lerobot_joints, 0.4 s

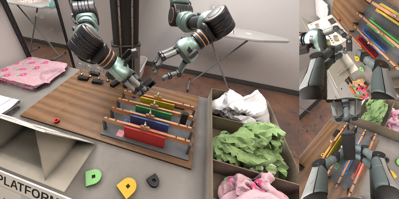R joints 32 -7 63 39 -92 6, 583 -15 1063, 0 70 -71, 100 0 0, 18, tips 0 -18 144, 12 17 146, -12 17 146. L joints 32 -3 72 43 -100 -79, 583 49 1117, 0 -71 -70, 0 70 -71, 32, tips 0 25 146, 12 -24 147, -12 -24 147. Torso joints 937. Base. Camera 1036 -118 1397, -73 21 -64, 23 97 6
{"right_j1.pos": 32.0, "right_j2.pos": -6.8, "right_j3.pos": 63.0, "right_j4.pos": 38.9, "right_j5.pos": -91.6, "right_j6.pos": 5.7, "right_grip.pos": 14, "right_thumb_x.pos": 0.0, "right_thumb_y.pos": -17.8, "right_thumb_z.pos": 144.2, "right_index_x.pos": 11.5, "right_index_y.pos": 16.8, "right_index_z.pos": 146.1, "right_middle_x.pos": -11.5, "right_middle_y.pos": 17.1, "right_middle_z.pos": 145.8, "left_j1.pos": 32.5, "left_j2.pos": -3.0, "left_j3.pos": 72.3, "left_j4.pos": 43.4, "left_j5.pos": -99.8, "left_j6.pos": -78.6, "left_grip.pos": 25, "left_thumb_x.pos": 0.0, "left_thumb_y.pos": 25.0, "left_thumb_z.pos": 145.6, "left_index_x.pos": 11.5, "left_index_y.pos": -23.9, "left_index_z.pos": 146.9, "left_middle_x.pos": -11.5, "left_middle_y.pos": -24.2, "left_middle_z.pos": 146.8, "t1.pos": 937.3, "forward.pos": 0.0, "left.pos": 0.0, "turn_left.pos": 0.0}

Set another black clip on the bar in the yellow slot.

{"right_j1.pos": 31.9, "right_j2.pos": -6.7, "right_j3.pos": 63.4, "right_j4.pos": 39.0, "right_j5.pos": -91.9, "right_j6.pos": 5.8, "right_grip.pos": 2, "right_thumb_x.pos": 0.0, "right_thumb_y.pos": 3.8, "right_thumb_z.pos": 134.4, "right_index_x.pos": 11.5, "right_index_y.pos": -2.0, "right_index_z.pos": 138.2, "right_middle_x.pos": -11.5, "right_middle_y.pos": -0.7, "right_middle_z.pos": 138.8, "left_j1.pos": 32.2, "left_j2.pos": -4.0, "left_j3.pos": 71.7, "left_j4.pos": 42.0, "left_j5.pos": -98.4, "left_j6.pos": -77.4, "left_grip.pos": 26, "left_thumb_x.pos": 0.0, "left_thumb_y.pos": 25.4, "left_thumb_z.pos": 145.6, "left_index_x.pos": 11.5, "left_index_y.pos": -24.4, "left_index_z.pos": 146.9, "left_middle_x.pos": -11.5, "left_middle_y.pos": -24.2, "left_middle_z.pos": 146.8, "t1.pos": 936.9, "forward.pos": 0.0, "left.pos": 0.0, "turn_left.pos": 0.0}
